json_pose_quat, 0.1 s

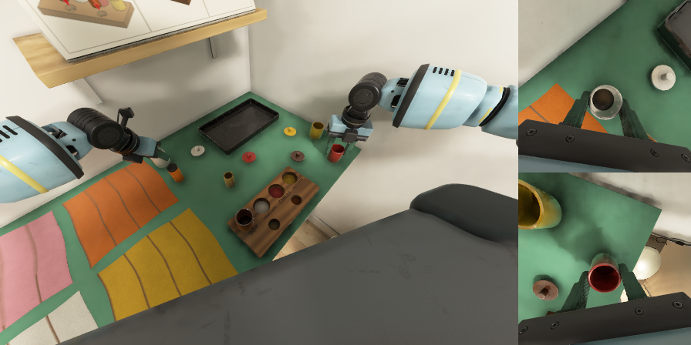R 496 -409 43, 0 0 -100, -52 -86 0, 47. L 669 175 41, 37 -18 -91, -44 -90 0, 47. Base. Head -19 54. Camera 197 -24 480, 55 -19 -81, -32 -95 0
{"right": {"position": [0.496, -0.409, 0.043], "rotation": [0.001, 0.963, -0.269, -0.001], "gripper": 0.047}, "left": {"position": [0.669, 0.175, 0.041], "rotation": [0.048, 0.951, -0.223, 0.208], "gripper": 0.047}, "base": [0.000, 0.000, 0.000], "head": [-0.330, 0.948]}

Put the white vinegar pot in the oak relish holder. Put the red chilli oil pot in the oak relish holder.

{"right": {"rotation": [0.001, 0.963, -0.269, -0.002], "gripper": 0.041}, "left": {"position": [0.668, 0.175, 0.043], "gripper": 0.041}}
